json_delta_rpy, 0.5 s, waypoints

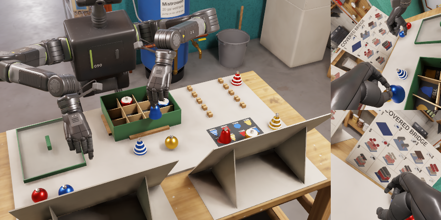R 680 -210 988, 10 4 -99, 99 3 10, 23, tips 15 20 124, 15 73 125, 6 43 74, -10 40 66, -21 39 60. L 584 55 1034, 4 -2 -100, -78 63 -4, 0, tips 15 -36 125, 16 -58 126, 7 -45 63, -10 -42 56, -22 -41 51. Base. Camera 1575 -297 1852, -72 28 -63, 37 93 -1

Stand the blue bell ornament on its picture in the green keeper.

{"right": {"position": {"x": 62.8, "y": -94.7, "z": -14.6}, "rotation": {"roll": -2.0, "pitch": 3.0, "yaw": -10.9}, "thumb": {"thumb_x": 0.0, "thumb_y": 0.2, "thumb_z": 0.0}, "index": {"index_x": -0.1, "index_y": -0.2, "index_z": -0.3}, "middle": {"middle_x": -0.3, "middle_y": -0.4, "middle_z": -0.3}, "ring": {"ring_x": -0.1, "ring_y": -0.1, "ring_z": -0.5}, "little": {"little_x": 0.6, "little_y": 0.2, "little_z": -0.6}}, "left": {"position": {"x": -53.0, "y": -54.6, "z": -10.6}, "rotation": {"roll": -0.3, "pitch": 0.1, "yaw": -5.6}, "thumb": {"thumb_x": 0.9, "thumb_y": -9.4, "thumb_z": -3.2}, "index": {"index_x": 1.2, "index_y": 10.0, "index_z": -3.2}, "middle": {"middle_x": 0.0, "middle_y": -0.1, "middle_z": -0.5}, "ring": {"ring_x": -0.1, "ring_y": -0.3, "ring_z": -0.2}, "little": {"little_x": 0.6, "little_y": 0.7, "little_z": 0.4}}}
